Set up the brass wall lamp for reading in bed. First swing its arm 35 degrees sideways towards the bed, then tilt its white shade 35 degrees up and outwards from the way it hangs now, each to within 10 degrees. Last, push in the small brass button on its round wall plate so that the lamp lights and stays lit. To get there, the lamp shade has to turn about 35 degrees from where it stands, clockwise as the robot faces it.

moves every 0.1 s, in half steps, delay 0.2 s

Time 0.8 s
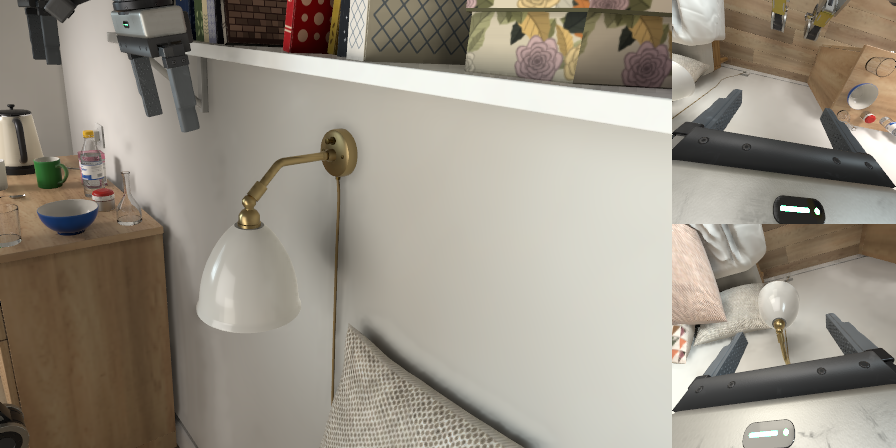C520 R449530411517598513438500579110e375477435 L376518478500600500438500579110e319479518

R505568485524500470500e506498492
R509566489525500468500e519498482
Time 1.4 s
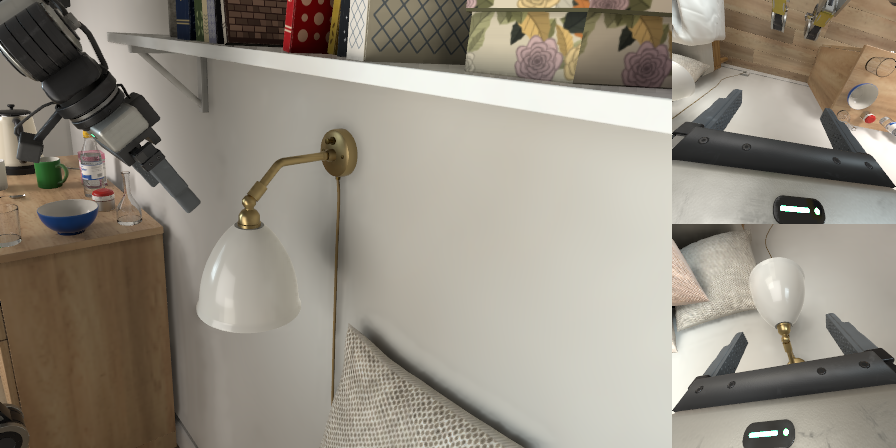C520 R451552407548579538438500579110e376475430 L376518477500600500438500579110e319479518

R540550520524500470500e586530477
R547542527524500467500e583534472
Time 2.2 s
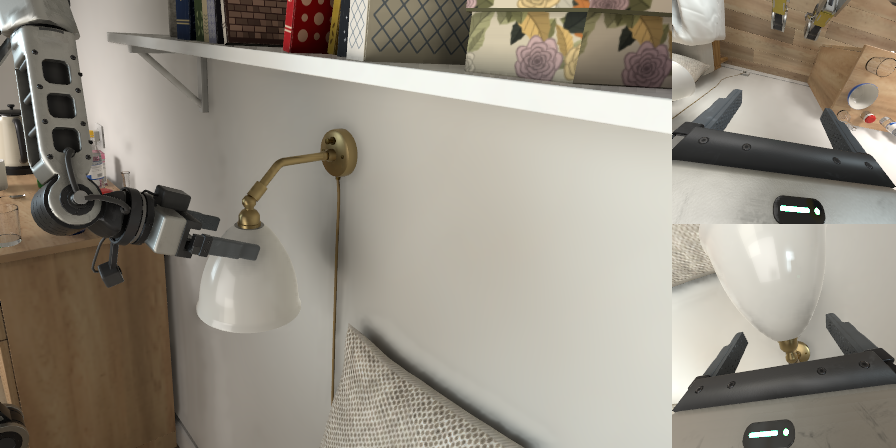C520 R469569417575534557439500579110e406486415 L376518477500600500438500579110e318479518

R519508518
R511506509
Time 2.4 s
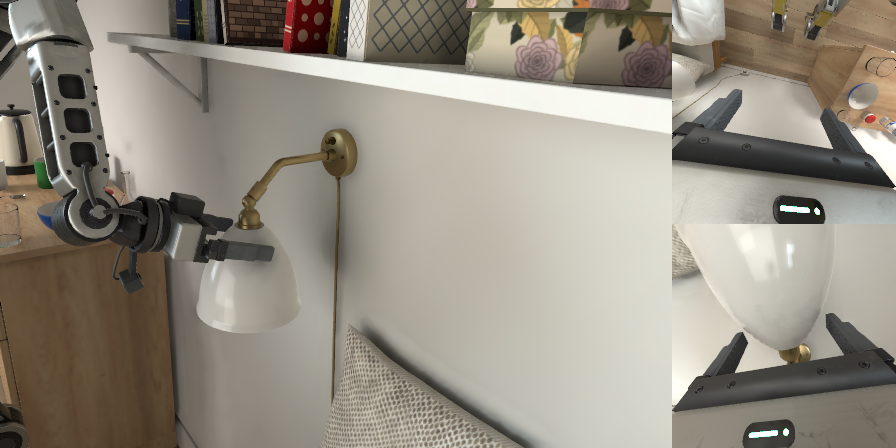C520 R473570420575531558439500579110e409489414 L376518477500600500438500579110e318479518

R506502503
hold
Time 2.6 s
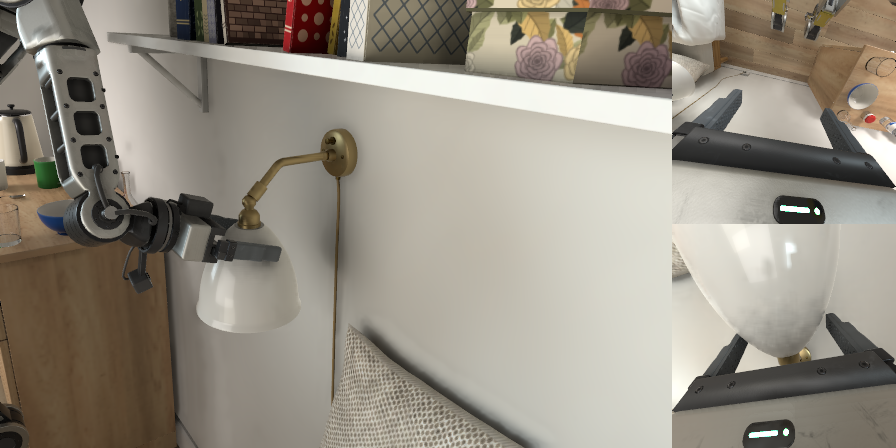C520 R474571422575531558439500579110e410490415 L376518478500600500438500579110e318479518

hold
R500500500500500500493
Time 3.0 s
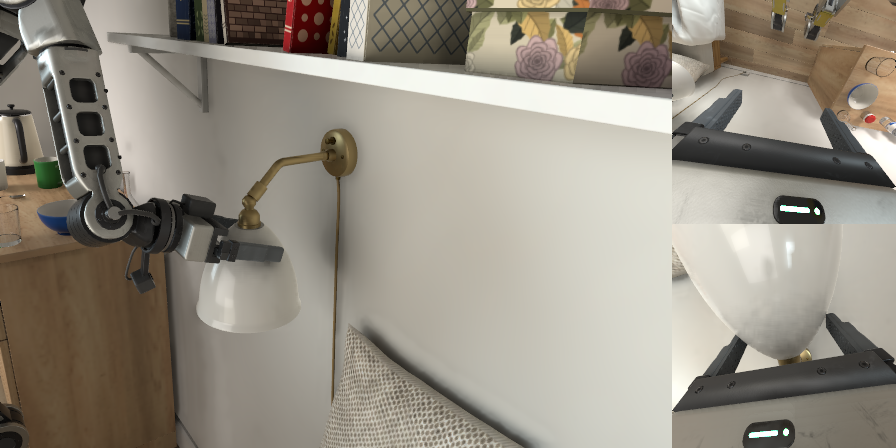C520 R475571422575531558439500579108e410490415 L376518477500600500438500579110e319479518

hold
R500500500500500500493
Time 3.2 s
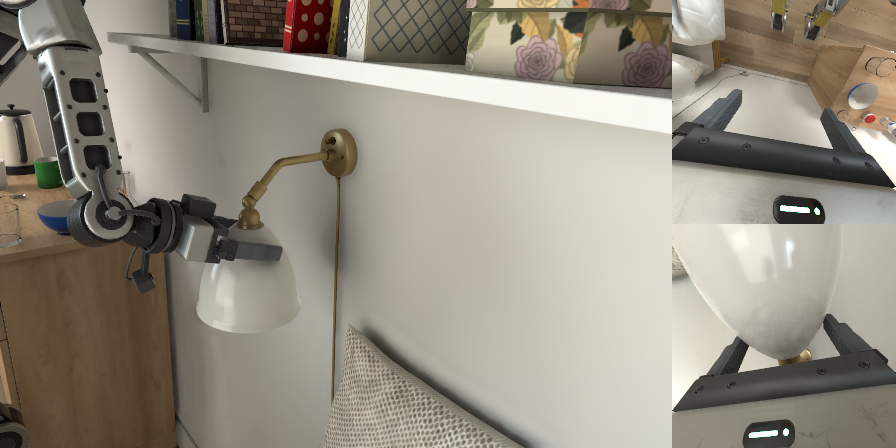C520 R475571422575531558439500579096e410490415 L376518477500600500438500579110e319479518

hold
R500500500500500500493
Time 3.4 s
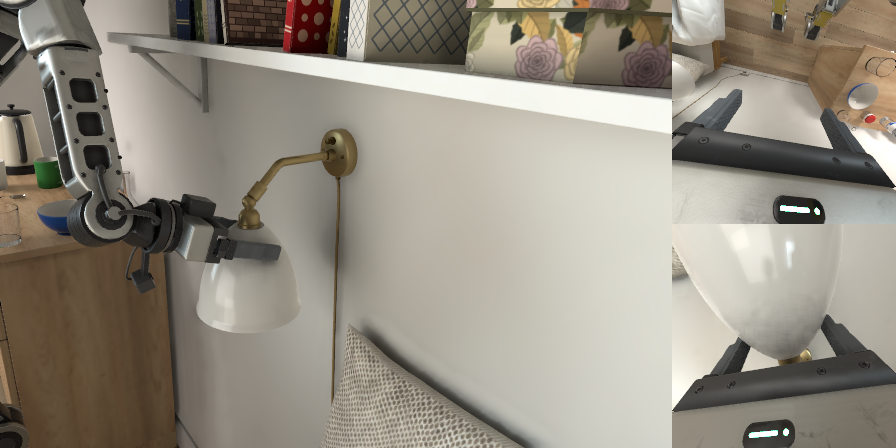C520 R475571422575531558439500579093e410490415 L376518477500600500438500579110e319479518

hold
R501500499500498500500
R510500490500488500504
R518500484500476500500
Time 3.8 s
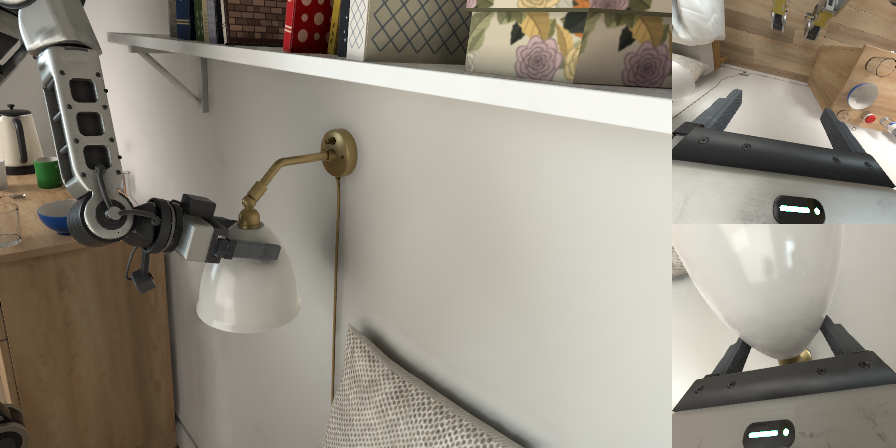C520 R475571422575531558439500579093e410490415 L376518477500600500438500579110e319479518

R523500478500468500504
R526502478499466499500
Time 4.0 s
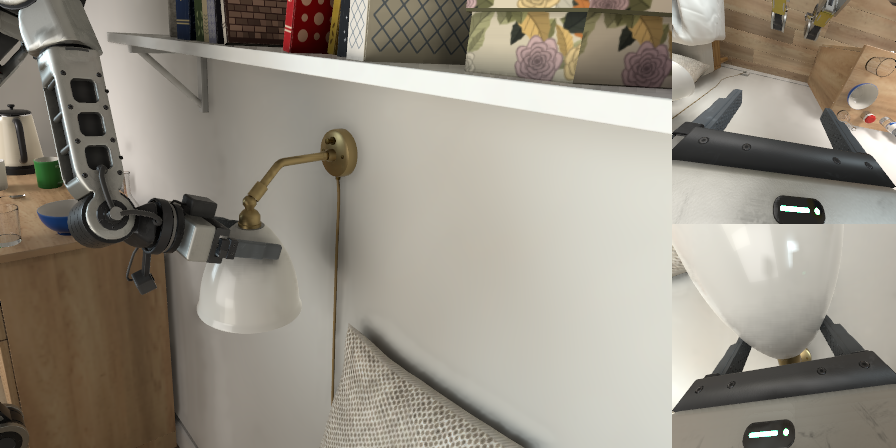C520 R476571422573531561436500577092e411491414 L376518478500600500438500579110e319479518

R529502481499466499500
R530502483499468499504
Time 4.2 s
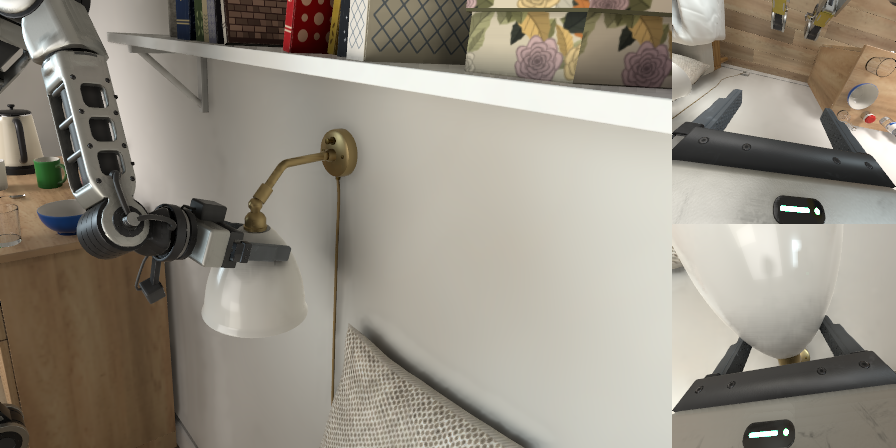C520 R478571419565531570427499568092e414494410 L376518477500600500438500579110e318479518

R532504484500468500500
R533504486500468500500
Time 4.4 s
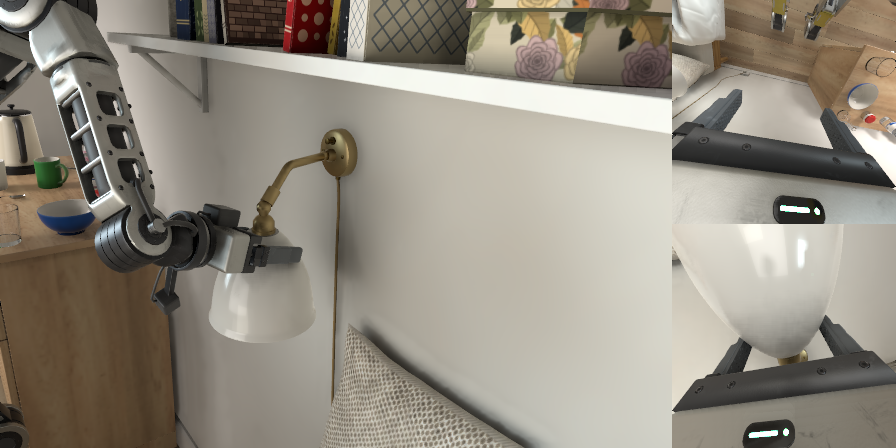C520 R481571417555531578418500557091e418498406 L376518478500600500438500579110e318479518

R530504488500470500500
R526504490497476500500
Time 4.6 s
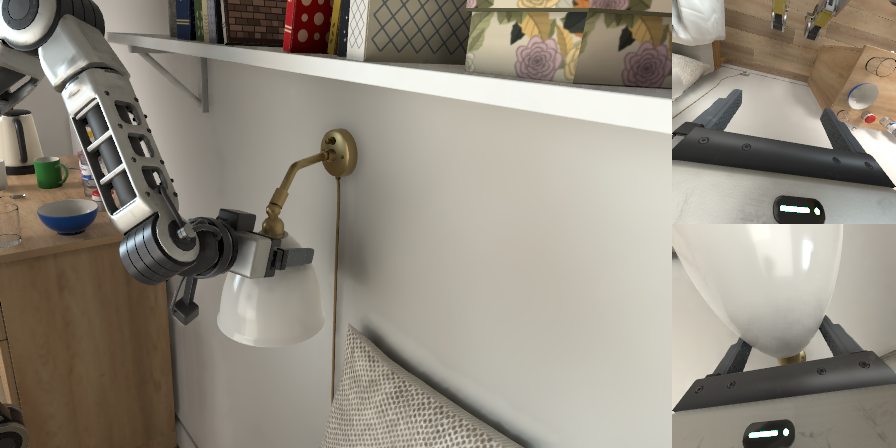C520 R484571415544531584411499546091e421502402 L376518477500600500438500579110e318479518

R513506488487488504500
R503506483474498508500
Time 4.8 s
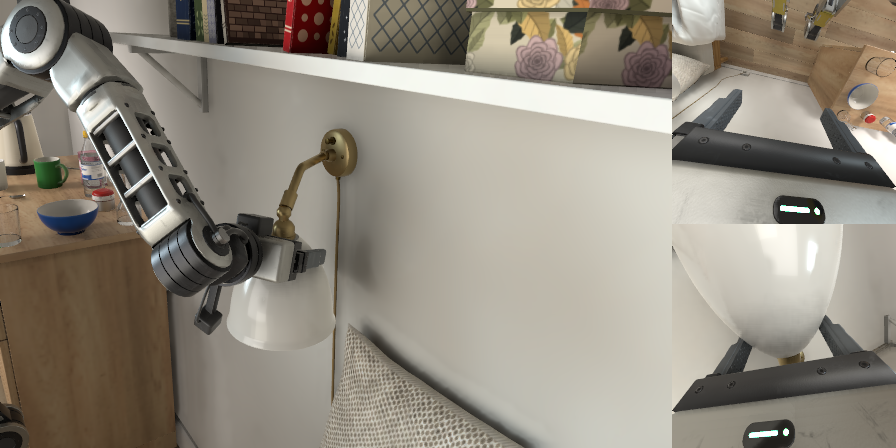C520 R487571414533531589406499535091e424508399 L376518477500600500438500579110e318479518

R496508479464502509500
R497506476463502510500
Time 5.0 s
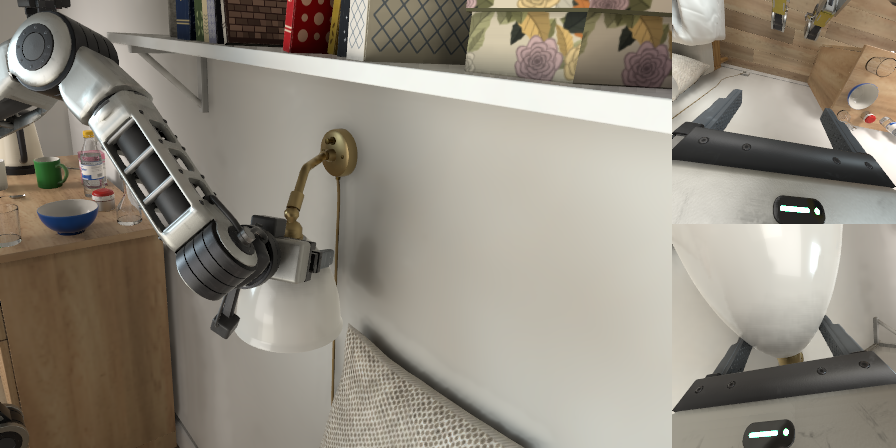C520 R489571413527534590404499529091e425511398 L376518478500600500438500579110e318479518

R495504474460502510500
R495504474460502510500
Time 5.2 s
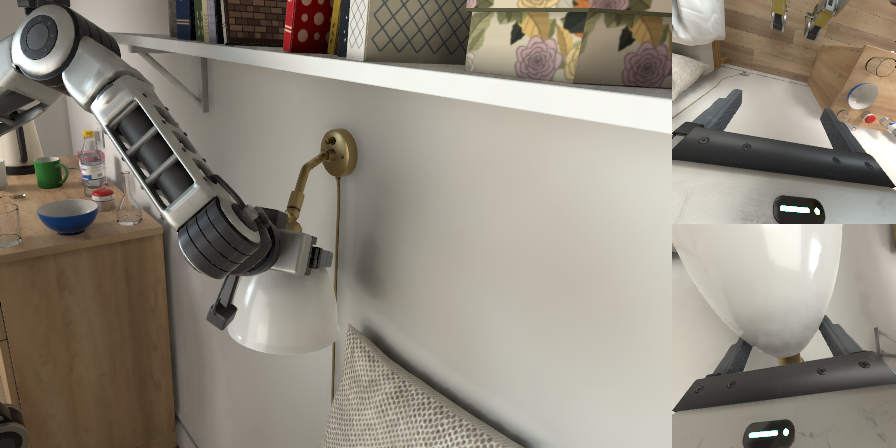C520 R488571411526546585404499529091e425509402 L376518478500600500438500579110e319479518

R495502474460502510500
R495500474461502509500
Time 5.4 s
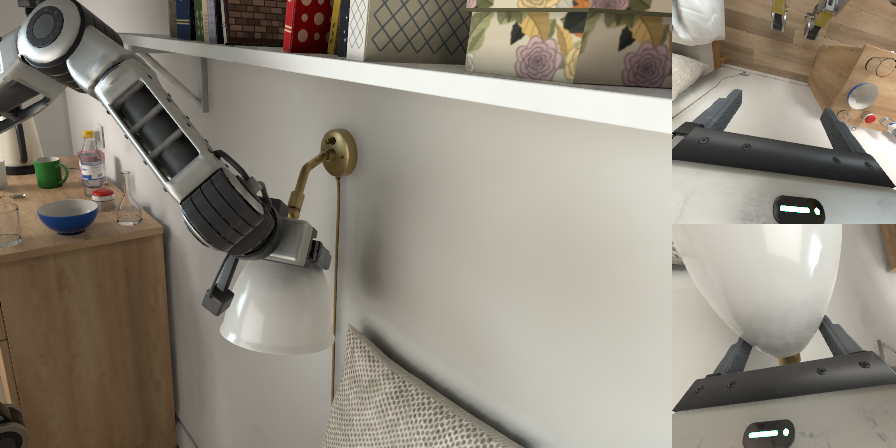C520 R487571409523558578404499529091e424507406 L376518478500600500438500579110e319479518

R495498474464500509500
R497498476469500507500
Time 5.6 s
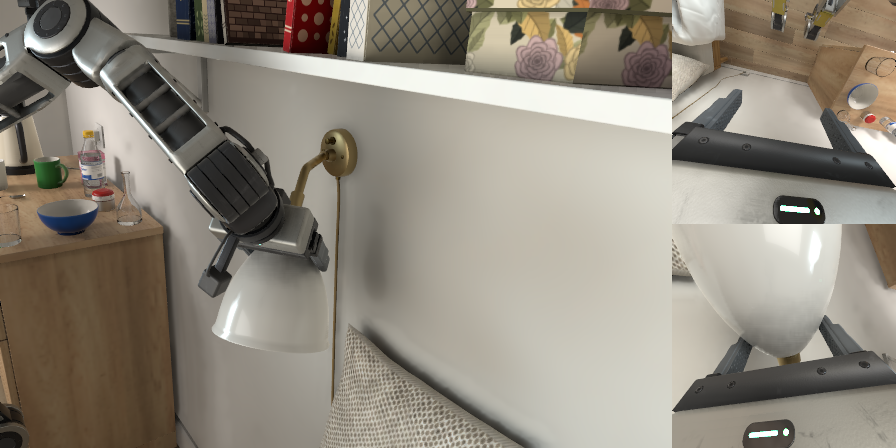C520 R487571407520569569404499529091e423506411 L376518478500600500438500579110e319479518

R498498483481502504500
R500500489492502500504
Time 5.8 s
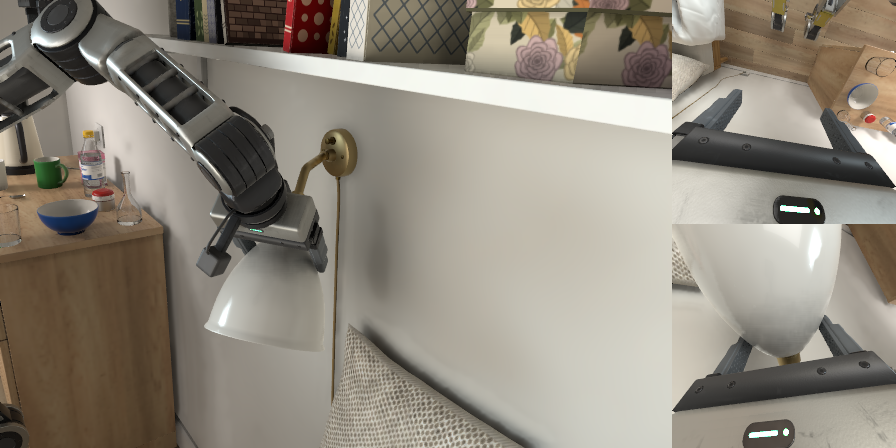C520 R486571406517578560404499529091e423506415 L376518478500600500438500579110e319479518

R500502492
hold
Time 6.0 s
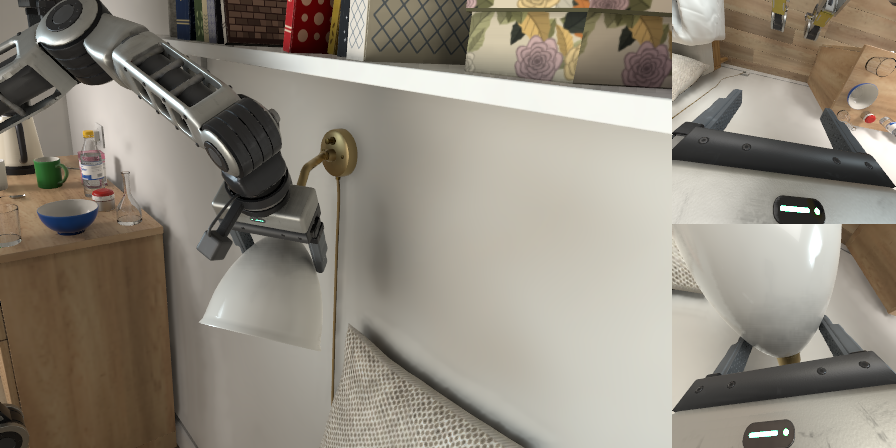C520 R486570405515583554404499529091e423506417 L376518478500600500438500579110e319479518

hold
hold
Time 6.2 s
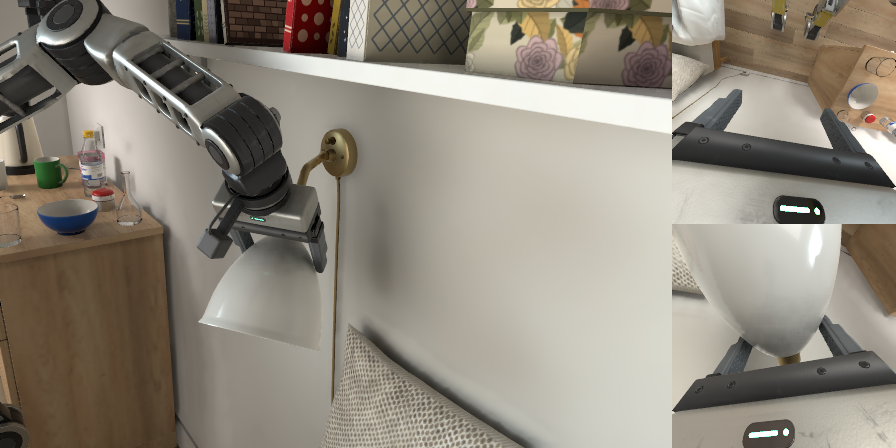C520 R486570404515583553404499529091e423506418 L376518478500600500438500579110e319479518

R500502492499502499519
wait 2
R501498504500500497500
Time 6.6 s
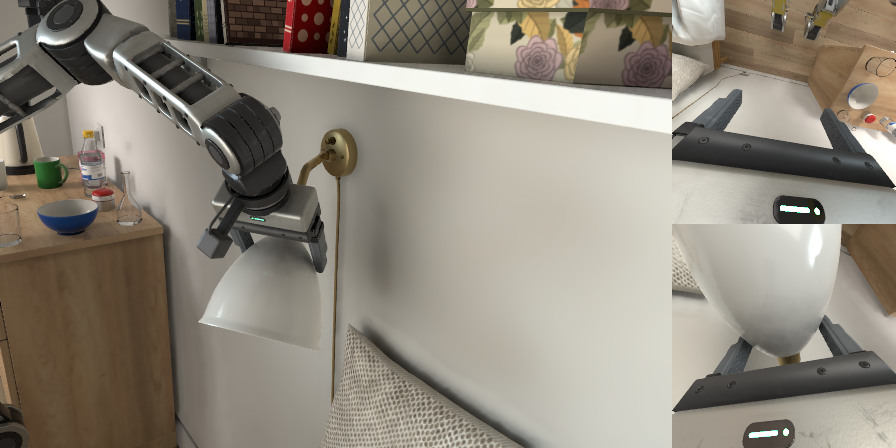C520 R486570404515584553404499529099e423506418 L376518478500600500438500579110e319479518

R501494504502502496500
R500480503506506492500
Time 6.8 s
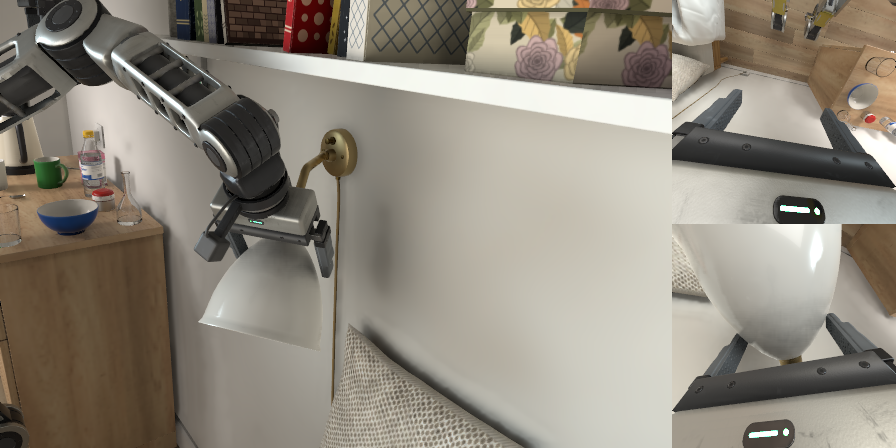C520 R486571403516584553404499530110e423506417 L376518477500600500438500579110e319479518

R497464506512510486500
R494450514516516482500
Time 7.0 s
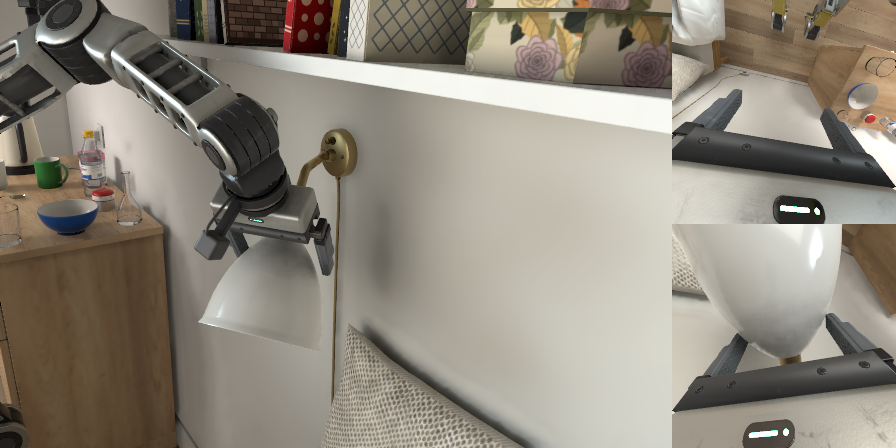C520 R486570404517583553405500530110e422505418 L376518478500600500438500579110e319479518

R492442524518520478500
R488442531519520477500
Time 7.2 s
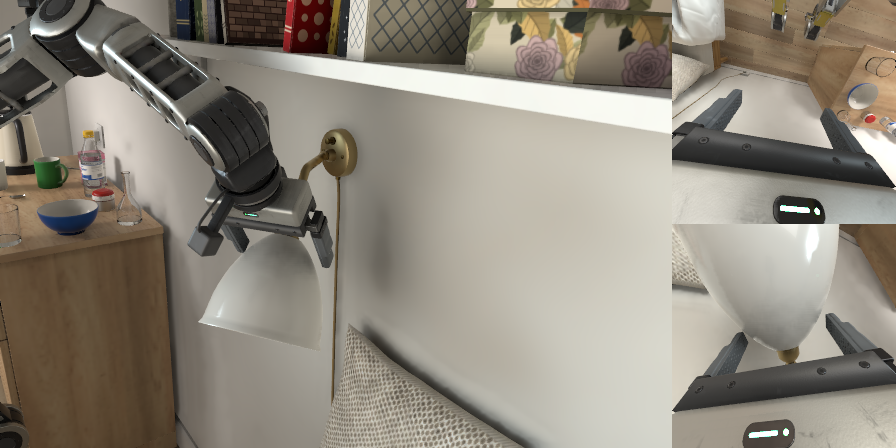C520 R486567404523580556406503534110e420502418 L376518477500600500438500579110e319479518

R486444535521518475500
R486446538522520477500e446454515
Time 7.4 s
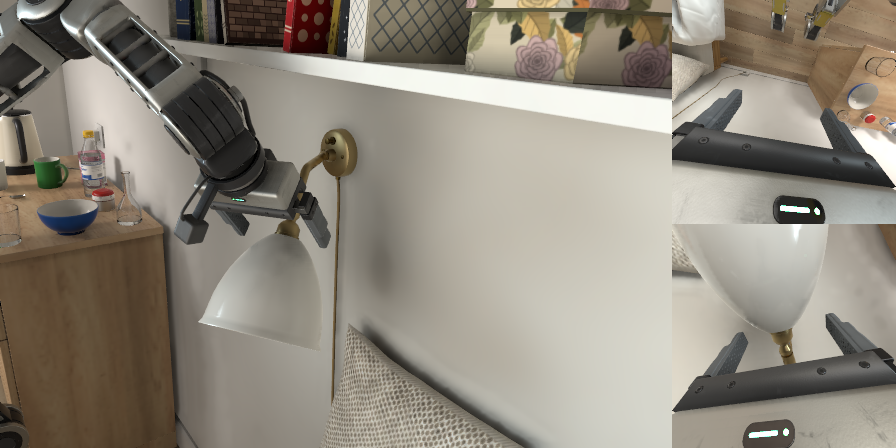C520 R485561406533574559409508541110e416497420 L376518477500600500438500579110e319479518

R487448539521520478500
R489450541519520477500
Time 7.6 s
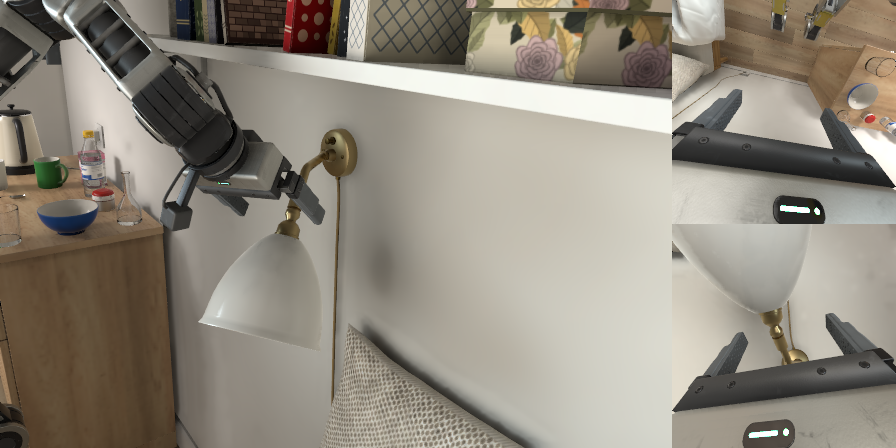C520 R484554410544566561413513548110e410492422 L376518477500600500438500579110e319479518

R490454545521520475460
R493456548521518475460
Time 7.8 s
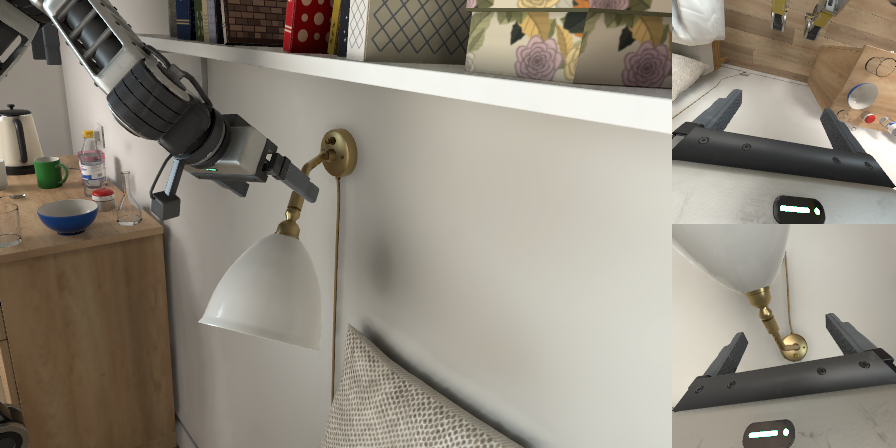C520 R482549414554557562419516556110e404487424 L376518477500600500438500579110e319479518

R497456549519518477460
R504460551521520478460
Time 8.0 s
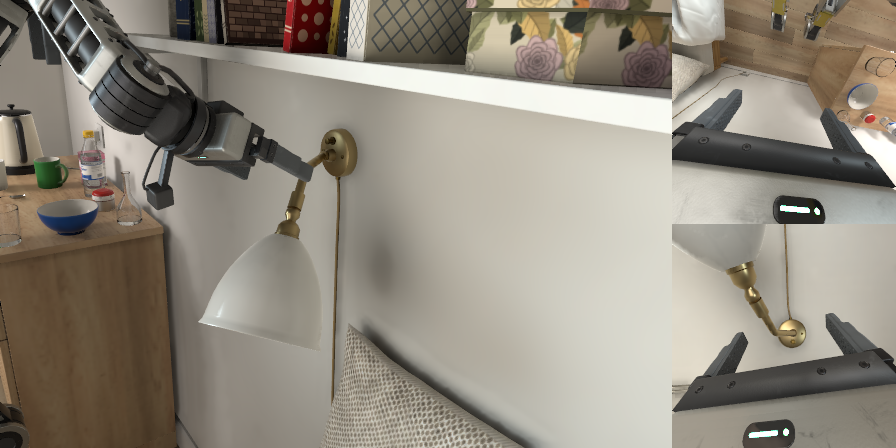C520 R481544419564547561425519563110e399484427 L376518477500600500438500579110e319479518

R511470550521520478460
R518484540518516481460
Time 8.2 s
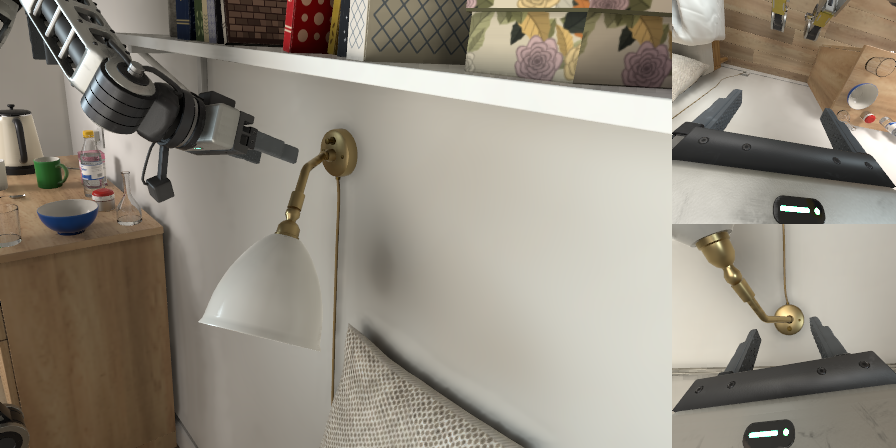C520 R481539424571536560431521569070e393482431 L376518477500600500438500579110e319479518

R522494526512510486500
R514500512506506492500
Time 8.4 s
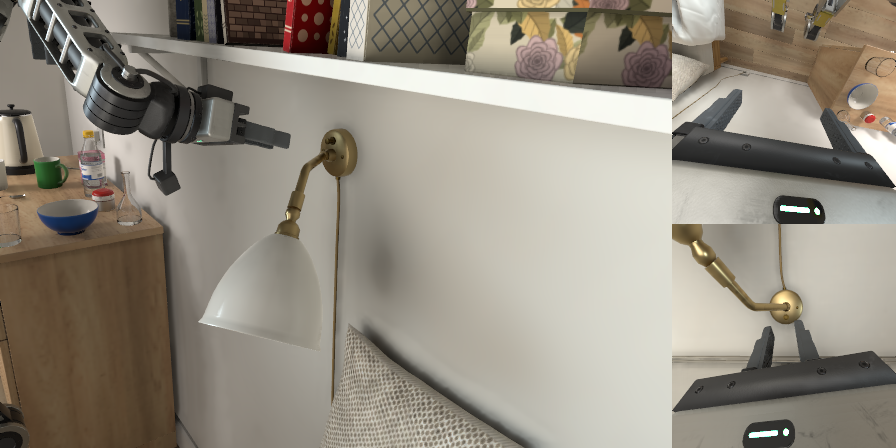C520 R482535430578526556439521576030e390482435 L376518477500600500438500579110e319479518

hold
R499500501500500500500
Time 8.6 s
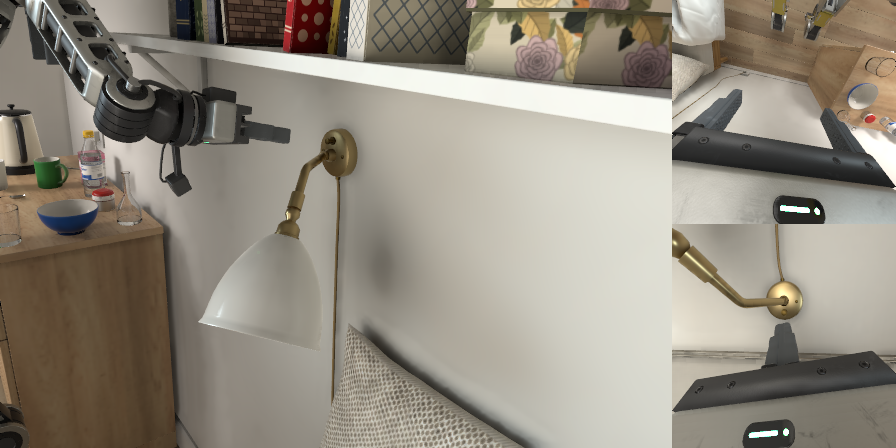C520 R484535433582519554443520580000e390483437 L376518477500600500438500579110e319479518

hold
R506500503
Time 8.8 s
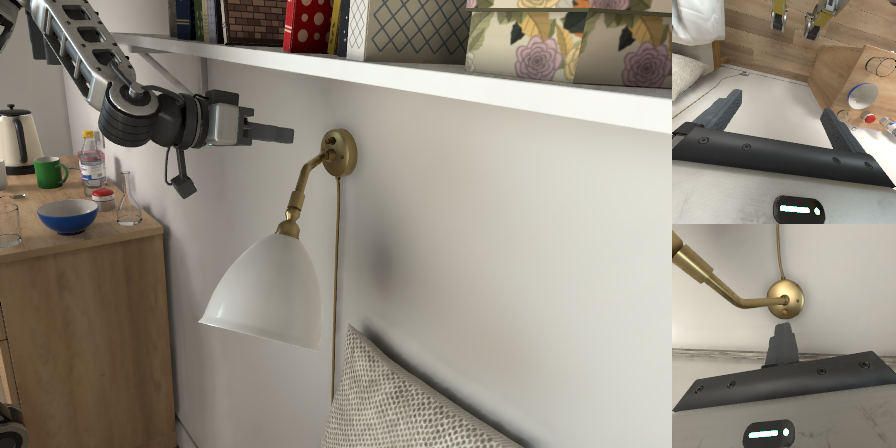C520 R485535433583517553444521580000e391484438 L376518477500600500438500579110e319479518

R526504516500498500500
R546510531
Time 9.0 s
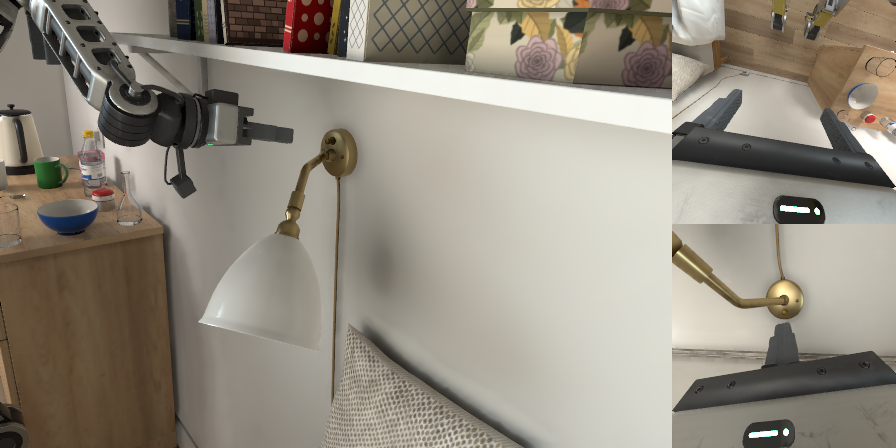C520 R484535433583517553444521580000e390484438 L376518477500600500438500579110e319479518

R554514534
R547512530e525518504
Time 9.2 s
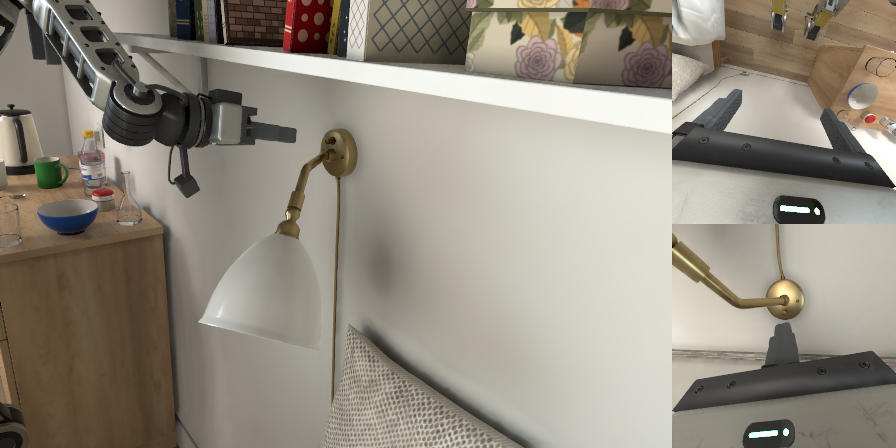C520 R487535435583517554444521580000e392485438 L376518477500600500438500579110e319479518

R530506521
R516500515
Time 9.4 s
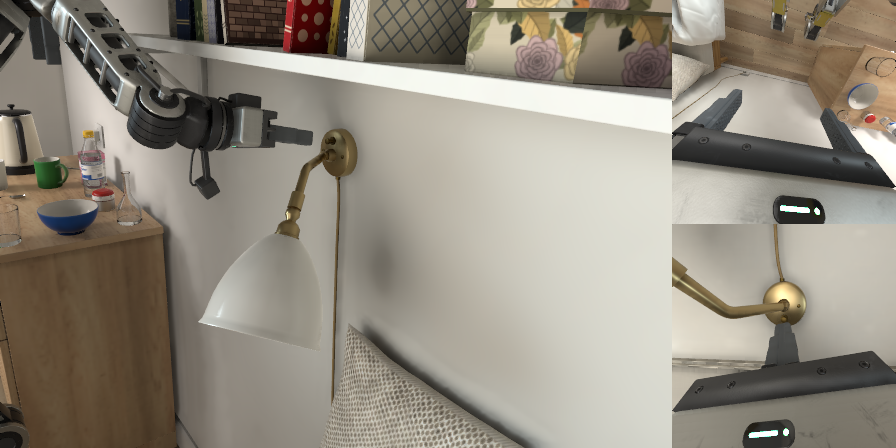C520 R493537438582518554443521580000e395487439 L376518477500600500438500579110e319479518

R512500510
R511500509
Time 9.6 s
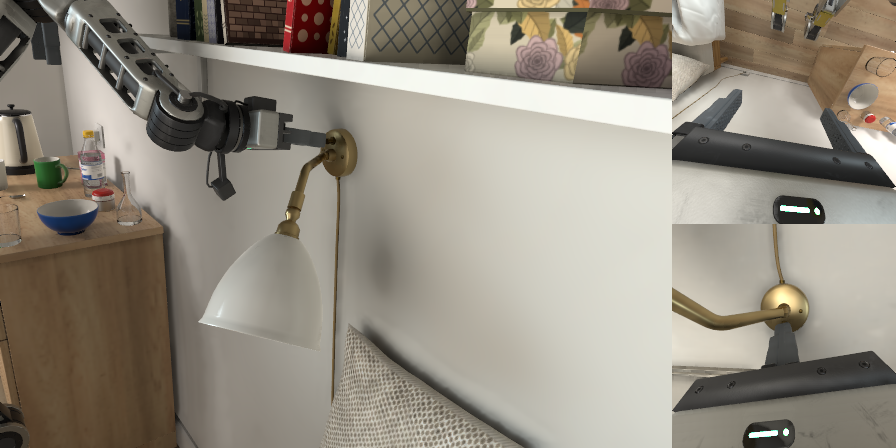C520 R496537441582517554443521580000e397489439 L376518477500600500438500579110e319479518

hold
hold
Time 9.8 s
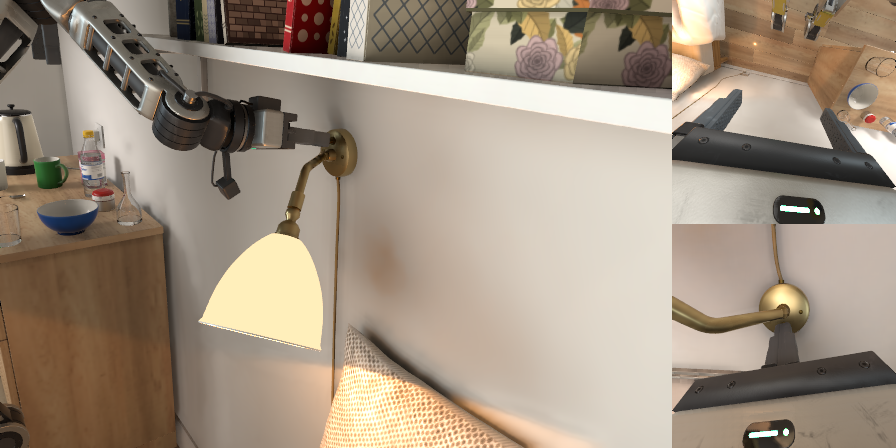C520 R498537442582517554443521580000e398489440 L376518477500600500438500579110e319479518

R503500503
R485496490
